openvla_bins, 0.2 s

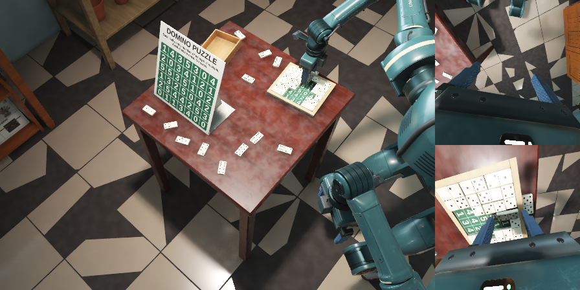R 337 -261 1424, 4 50 86, 59 -71 38, 58. L 279 175 949, 4 50 86, 18 85 -50, 110. Base. Camera 1879, -4 -50 -86

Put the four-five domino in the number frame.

128 127 127 128 128 128 135 128 128 128 128 128 128 255 128 128 128
